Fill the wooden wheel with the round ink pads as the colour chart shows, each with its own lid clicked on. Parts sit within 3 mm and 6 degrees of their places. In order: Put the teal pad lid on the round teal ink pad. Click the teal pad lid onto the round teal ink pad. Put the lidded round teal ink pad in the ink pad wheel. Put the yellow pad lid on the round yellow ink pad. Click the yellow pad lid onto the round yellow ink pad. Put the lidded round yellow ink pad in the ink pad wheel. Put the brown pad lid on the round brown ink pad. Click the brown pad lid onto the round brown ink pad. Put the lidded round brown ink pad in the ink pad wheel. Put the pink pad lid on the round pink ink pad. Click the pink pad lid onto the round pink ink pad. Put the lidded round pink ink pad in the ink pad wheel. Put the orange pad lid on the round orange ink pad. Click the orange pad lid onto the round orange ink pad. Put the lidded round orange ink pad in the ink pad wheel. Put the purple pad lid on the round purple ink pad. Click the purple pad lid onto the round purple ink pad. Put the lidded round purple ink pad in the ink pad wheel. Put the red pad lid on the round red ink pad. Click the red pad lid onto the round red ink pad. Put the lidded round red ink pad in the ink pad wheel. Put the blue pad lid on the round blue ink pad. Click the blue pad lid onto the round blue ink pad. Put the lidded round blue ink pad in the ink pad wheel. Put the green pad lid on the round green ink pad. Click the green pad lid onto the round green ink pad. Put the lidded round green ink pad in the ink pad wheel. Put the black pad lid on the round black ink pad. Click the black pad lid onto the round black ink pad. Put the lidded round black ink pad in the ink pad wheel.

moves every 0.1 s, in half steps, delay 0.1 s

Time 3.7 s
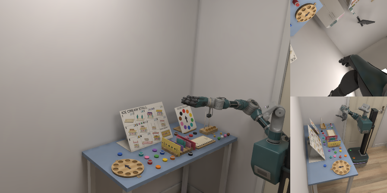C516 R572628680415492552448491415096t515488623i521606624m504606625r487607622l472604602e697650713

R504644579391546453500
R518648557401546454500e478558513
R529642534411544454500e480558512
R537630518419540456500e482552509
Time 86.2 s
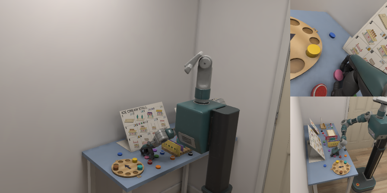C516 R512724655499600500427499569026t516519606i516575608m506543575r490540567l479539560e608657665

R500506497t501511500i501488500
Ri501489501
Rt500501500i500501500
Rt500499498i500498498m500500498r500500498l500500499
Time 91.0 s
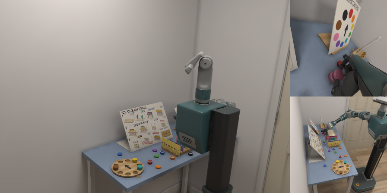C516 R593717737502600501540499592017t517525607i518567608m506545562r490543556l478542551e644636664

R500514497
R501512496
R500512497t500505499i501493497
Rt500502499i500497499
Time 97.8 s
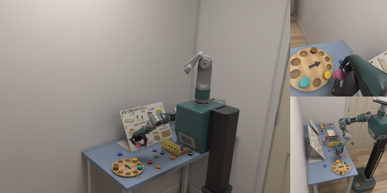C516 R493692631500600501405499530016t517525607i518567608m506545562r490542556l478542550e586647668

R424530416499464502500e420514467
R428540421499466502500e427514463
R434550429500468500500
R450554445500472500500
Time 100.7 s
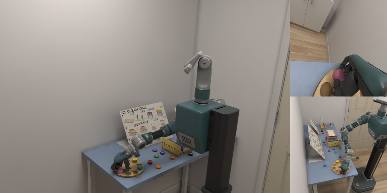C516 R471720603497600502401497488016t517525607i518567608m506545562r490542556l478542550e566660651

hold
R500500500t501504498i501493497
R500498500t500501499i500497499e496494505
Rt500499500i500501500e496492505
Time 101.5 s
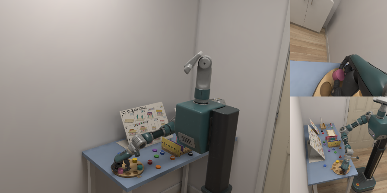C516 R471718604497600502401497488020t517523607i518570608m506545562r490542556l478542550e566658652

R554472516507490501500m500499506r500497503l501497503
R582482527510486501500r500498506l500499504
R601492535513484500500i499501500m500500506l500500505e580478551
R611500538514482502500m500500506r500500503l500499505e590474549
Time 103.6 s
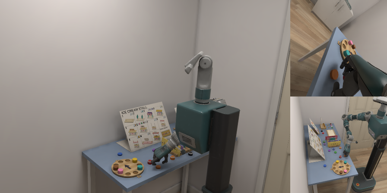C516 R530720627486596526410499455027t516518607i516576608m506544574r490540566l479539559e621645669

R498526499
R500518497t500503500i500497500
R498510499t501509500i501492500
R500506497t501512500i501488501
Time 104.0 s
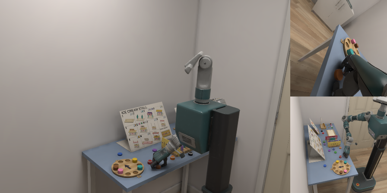C516 R529725627485595526411498455025t516519607i516575607m506544574r490540566l479539559e621647668

Ri501488501
Rt500501500i500499500
Rt500497498i501498498m500500499r500501499l500500499
R504506501t500501497i501495497m500500497r500500497l500500497
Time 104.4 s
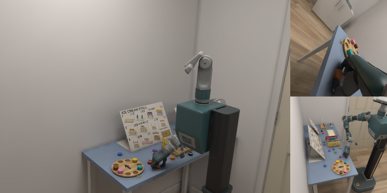C516 R528725626485595526411498455016t516525607i517569608m506544574r490540566l479539559e621647668

R504496501t500503498i501493498l501500497
R507482504500502500500t501504499i501495499m500500497r500500497
R514470512500510500500t501507499i501492499m500500497r500500497l501501498
R522468524500518500500t501504499i501494499m500500497r500500497l500500498
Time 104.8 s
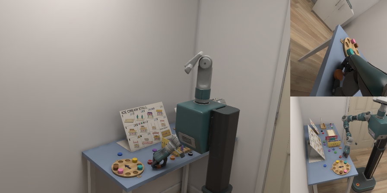C516 R530723627486596526410498456016t517524606i518568607m506544571r490540562l479539556e623646668

R533470535501528498500t500502499i500496499m500500497r500500497l500500498
R542474546501534498500m500500497l500500498
R547476550500536500500m500500497r500501498l500501498e560474490
R547478553502536501500e556470489
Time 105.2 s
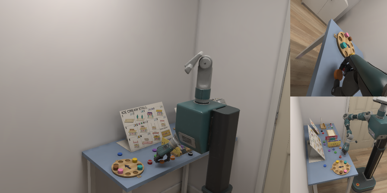C516 R536718634491596528404499472016t517525606i517568608m506544567r490540559l479540554e631643667

R547482553501536498500e553472487
R546484554501536498500r499502499l500501500
R546486551500534500500
R546488551502534501500
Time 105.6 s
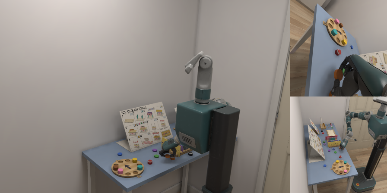C516 R547714647499596529400499501016t517525606i517568608m506544566r490542558l479541553e645636664

R539494543501530498500
R530498536501524498500
R519502524501516498500
R514506514502510501500
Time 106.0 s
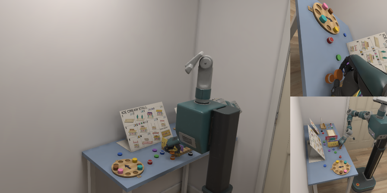C516 R555713656505596529402499520016t517525606i517568608m506544565r490542558l478541553e650633662

R506506505500506500500
hold
hold
hold
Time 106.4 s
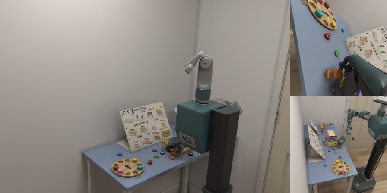C516 R556714658506596529403499523016t517525606i517568608m506544565r490542558l478541553e650633661

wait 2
R498508493
R495516491
R495524491
R497524495
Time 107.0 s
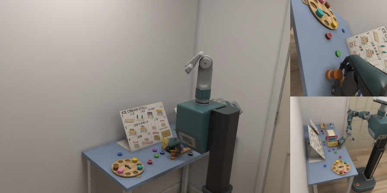C516 R556715657506596528403499523016t517525606i517568608m506544565r490542558l478541553e649635661

R500520497
R500516497
R500514497
R500512497t499501500i500497499
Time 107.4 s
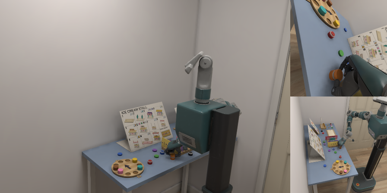C516 R555720657506596528403499523016t517525606i517568608m506544565r490542558l478541553e648638661

Rt500501500i500499500
Rt500499500i500501500
R500498497t500498500i500501500
R498496499t500498500i500502500
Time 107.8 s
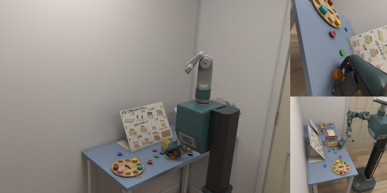C516 R555721656506596529403499523017t517524607i517569608m506544565r490542558l478541553e648638661

R498482499t500497500i500502500
R496470499t499495500i499506500m500500501r500499501l500500501
R475474502m500500505r500500503l500500502e484494513
R456492505m500500506r500500504l501498505
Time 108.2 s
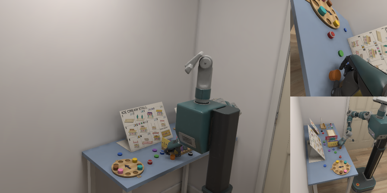C516 R555717657506596529403499523024t517519607i516573608m506544566r490542558l478541553e647637662

R462510505m500500506r500500504l501498504
R483524502m500500504r500500503
R500538497r500500502l500500502
R505552497t501500500r500500502l500500502
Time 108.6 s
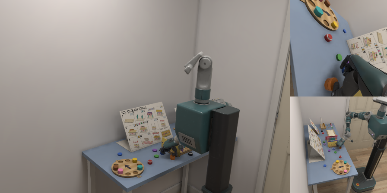C516 R548719658506596529403499523025t514519606i516576608m506544573r490542563l479539558e642640664

R506552499t504498501m500500501
R506544502r500499501
R507518504t512493504r500499501
R509494505t514492504
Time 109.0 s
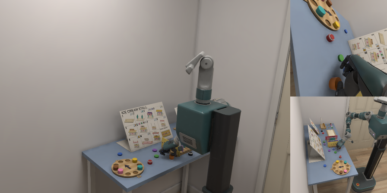C516 R548720657507595529403500523021t507524603i516576608m506544574r490541565l478539559e641641664

R506484502r500499501
R509484495t510493503
R527488489t505496501
R544492485t497501500
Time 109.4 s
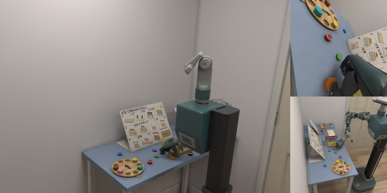C516 R549718658507596528403500523029t521516608i516576608m506544574r490540566l479539559e643639664

R536496488502500501500t494503499
hold
R500500497t497502499
hold
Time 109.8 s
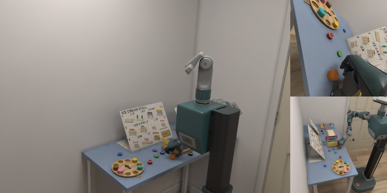C516 R556717656506596529403499523027t517517607i516576608m506544574r490540566l479539559e649636661

hold
hold
R501510496
R502522494
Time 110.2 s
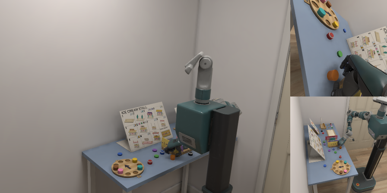C516 R555717656506596529403499523026t516518607i516576608m506544574r490540566l479539559e649636661

R502526494e493506502
R501522496t500503500i500497500
R498512499t501508500i501491500
Rt501511500i501488500
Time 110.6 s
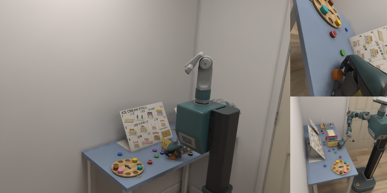C516 R556722656506596529403499523022t516521607i517572608m506544574r490540566l479539559e647638662

Rt501509500i501488500
Rt500500499i500499499
Rt500498498i501497497m500500498r500500499l500500499
R498500499t500502497i501494495m500500497r500500497l501500497
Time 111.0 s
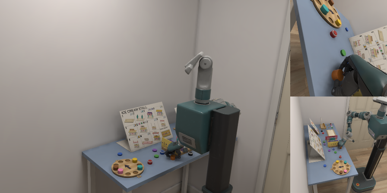C516 R556722656506596529403499523018t517523607i517568608m506544574r490540566l478539559e647638662

R493490496t500505498m500500497
R484478494500502500500t500506498i501493498m500500497r500500497l501501497
R464470491500508500500t500507498i501492498m500500497r500500497l501500498
R441472487500516500500m500500497l500500498
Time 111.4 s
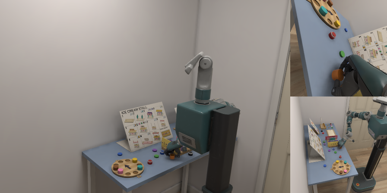C516 R554719655506596529403499524016t517525606i517567607m506544570r490540562l479540556e647638662

R414474481500524500500m500500497r500500497l500500498
R397478477501528498500
R388480475503530500500m500500497r500501497l500501498e368562512
R387484476503530500500e361554501
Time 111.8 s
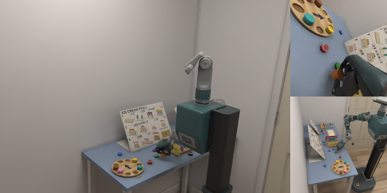C516 R533714651512596527410499543015t517525606i517567608m506544566r490540559l479540553e623651666

R387486476502530501500m500500497r500501498l500501498e363546490
R388488475500530500500
R387488476500530500500
R387488476501530498500m500501499r500501499l500501499
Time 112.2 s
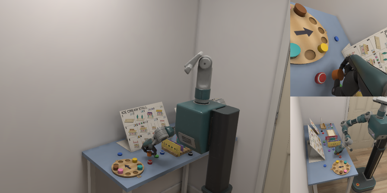C516 R513712647517596524419499559015t517525606i517567608m506544564r490541557l478541552e601658664

R389490477503530500500e372516453
R394494477502528501500e380506450
R407496480502524501500r499502499
R426500483502518501500
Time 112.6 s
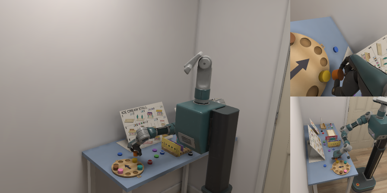C516 R491710643522596520433500574016t517525606i517567608m506545563r490542556l478542551e575662654

R449504489502514501500
R468508492502510501500
R485506496
hold
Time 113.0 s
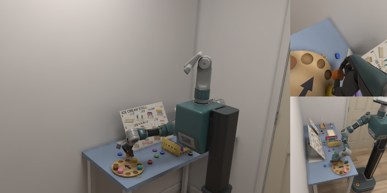C516 R481711640524595519441499580016t517525606i517567608m506545563r490543556l478542551e562662646

hold
hold
R500506497499500502500
R497514497
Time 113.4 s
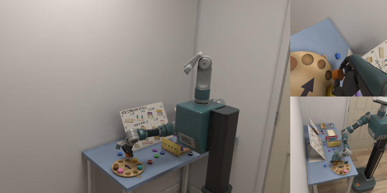C516 R481712640523596518440499580016t517525606i517567608m506545563r490543556l478542551e562663646

R498522499499500502500
R500526497
R501526498
R500522497
